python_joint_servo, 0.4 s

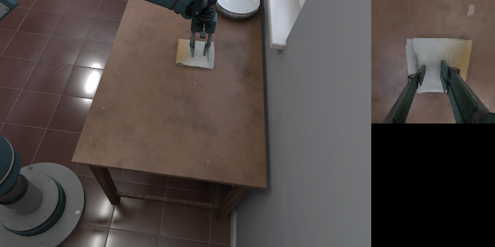R joints 52 62 124 0 90 -53, 698 -840 790, 0 1 -100, -3 100 1, 46. Torso joints 176. Camera -346 -822 1801, 52 0 -86, 12 -99 7
arm.servo_j([0.900, 1.082, 2.171, 0.004, 1.577, -0.929])
arm.gripper.move(0.046)
torso.move(0.176)

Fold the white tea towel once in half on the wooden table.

arm.servo_j([0.901, 1.083, 2.171, 0.003, 1.572, -0.930])
